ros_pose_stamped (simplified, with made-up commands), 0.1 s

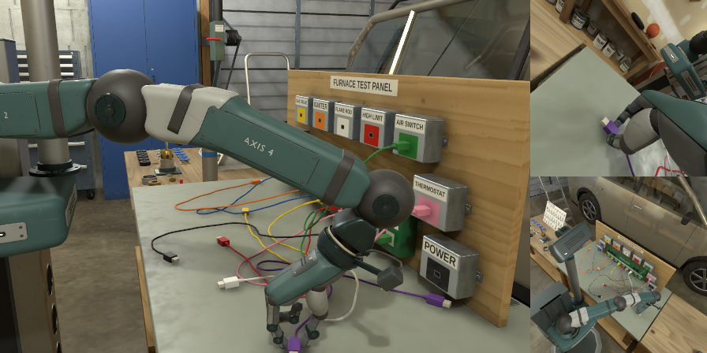R 325 505 16, -11 6 -99, -30 -95 -3, 4, tips 15 33 124, 16 61 125, 7 44 70. Base. Camera 856 292 395, -92 29 -24, 30 95 0
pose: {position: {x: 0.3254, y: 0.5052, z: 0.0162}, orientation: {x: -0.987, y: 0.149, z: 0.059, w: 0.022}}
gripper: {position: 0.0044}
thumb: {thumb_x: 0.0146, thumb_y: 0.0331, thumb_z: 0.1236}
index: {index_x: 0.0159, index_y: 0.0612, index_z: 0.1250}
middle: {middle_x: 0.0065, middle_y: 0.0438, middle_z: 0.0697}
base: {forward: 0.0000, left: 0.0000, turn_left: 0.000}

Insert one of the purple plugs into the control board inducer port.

pose: {position: {x: 0.3254, y: 0.5051, z: 0.0162}, orientation: {x: -0.987, y: 0.149, z: 0.059, w: 0.022}}
gripper: {position: 0.0000}
thumb: {thumb_x: 0.0162, thumb_y: 0.0456, thumb_z: 0.1194}
index: {index_x: 0.0178, index_y: 0.0482, index_z: 0.1210}
middle: {middle_x: 0.0065, middle_y: 0.0437, middle_z: 0.0667}
base: {forward: 0.0001, left: 0.0000, turn_left: 0.000}
